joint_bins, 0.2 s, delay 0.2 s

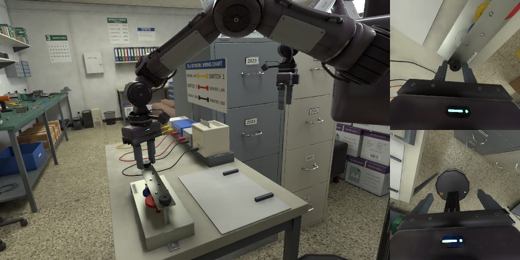R joints 158 20 -124 136 -39 40 -155, 301 -60 215, 0 0 -100, 0 -100 0, 110. L joints -59 143 25 67 -55 39 -63, 581 435 104, 0 0 -100, 2 100 0, 36. Torso joints 696. Base. Camera 95 846 372, 56 -78 -27, -82 -57 -5

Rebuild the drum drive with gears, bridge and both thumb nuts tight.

128 128 128 128 128 128 128 255 120 123 146 123 114 118 209 84 128 128 128 128
